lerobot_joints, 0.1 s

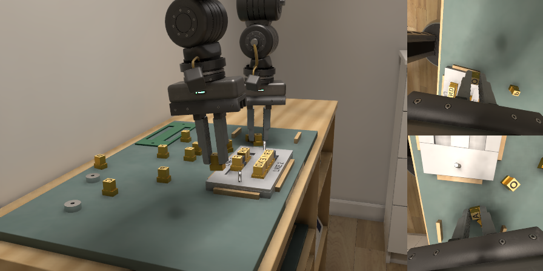R joints 103 15 -124 114 -58 0 -108, 449 -135 41, 0 0 -100, 92 40 0, 21. L joints 104 22 -115 118 -66 10 -82, 424 159 90, -12 -1 -99, 99 7 -12, 15. Torso joints 741. Base. Camera 165 732 307, 42 -86 -28, -90 -43 -3
{"right_j1.pos": 102.8, "right_j2.pos": 14.8, "right_j3.pos": -123.6, "right_j4.pos": 113.9, "right_j5.pos": -57.8, "right_j6.pos": -0.3, "right_j7.pos": -108.0, "right_grip.pos": 19, "left_j1.pos": 104.3, "left_j2.pos": 22.2, "left_j3.pos": -114.6, "left_j4.pos": 118.1, "left_j5.pos": -66.2, "left_j6.pos": 9.7, "left_j7.pos": -82.0, "left_grip.pos": 14, "t1.pos": 740.8, "forward.pos": 0.0, "left.pos": 0.0, "turn_left.pos": 0.0}

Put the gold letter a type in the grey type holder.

{"right_j1.pos": 102.8, "right_j2.pos": 14.8, "right_j3.pos": -123.6, "right_j4.pos": 113.9, "right_j5.pos": -57.8, "right_j6.pos": -0.3, "right_j7.pos": -108.0, "right_grip.pos": 0, "left_j1.pos": 104.3, "left_j2.pos": 22.2, "left_j3.pos": -114.6, "left_j4.pos": 118.1, "left_j5.pos": -66.2, "left_j6.pos": 9.7, "left_j7.pos": -82.0, "left_grip.pos": 0, "t1.pos": 740.8, "forward.pos": 0.0, "left.pos": 0.0, "turn_left.pos": 0.0}
